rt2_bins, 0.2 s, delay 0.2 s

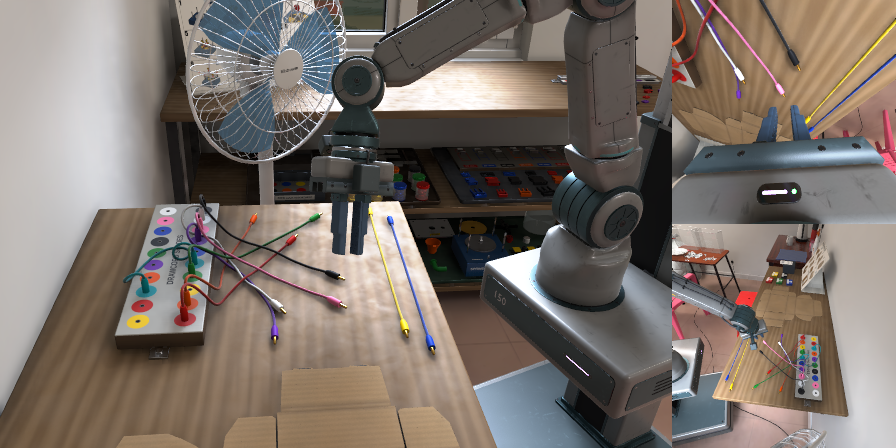R 526 -13 81, 23 39 -89, -96 -3 -26, 19. Camera 869 646 545, -38 -78 -50, -90 43 2

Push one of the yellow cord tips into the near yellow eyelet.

0 119 152 122 152 141 109 143
